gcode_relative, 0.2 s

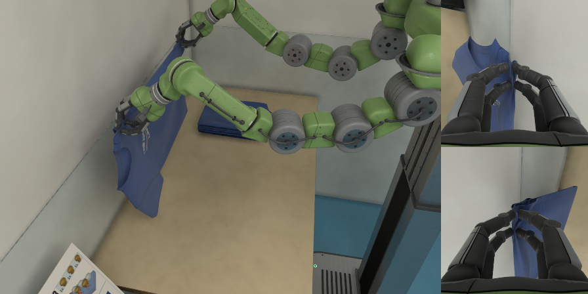R 836 -302 535, 76 0 -65, -65 0 -76, 0, tips 18 -4 147, 18 12 146, -18 9 146, -18 -8 147. L 839 298 534, 76 -1 -65, 65 0 76, 0, tips 18 1 147, 18 -14 147, -18 -11 146, -18 5 147. Base. Camera 405 1113 1130, 15 -78 -61, -98 -19 1

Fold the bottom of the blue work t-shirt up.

T1 G91 G1 X10.7 Y-0.3 Z0.8 A0.4 B-0.7 C0.0 S0.0
T2 G91 G1 X10.9 Y-0.1 Z0.6 A-0.1 B-0.8 C0.0 S0.0
